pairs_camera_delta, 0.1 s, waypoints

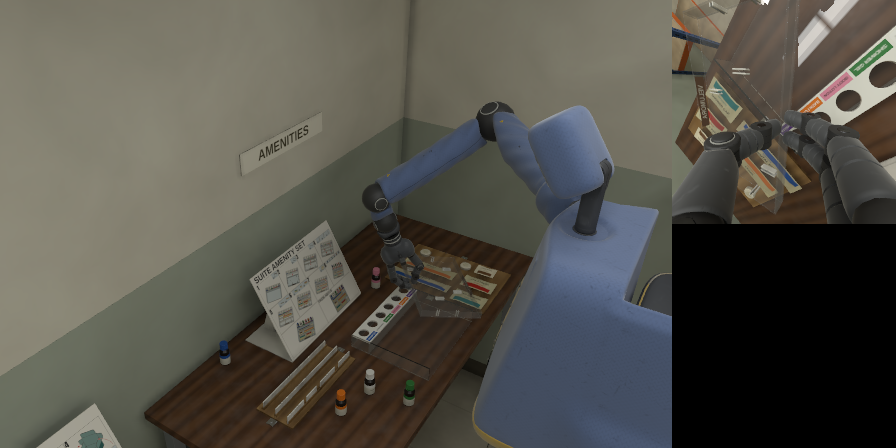R 250 193 2099, 36 78 52, -93 37 8, 0, tips 0 -14 177, 15 9 177, -15 9 177. Base. Camera 1365, 0 -86 -52

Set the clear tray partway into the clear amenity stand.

position x=-8 y=+19 z=-34 rotation rx=-0.2 ry=+12.3 rz=+6.8 grip=+1 thumb thumb_x=+0 thumb_y=+26 thumb_z=-14 index index_x=+0 index_y=-13 index_z=-5 middle middle_x=+0 middle_y=-14 middle_z=-6 | base forward=+0 left=+0 turn_left=+0.0
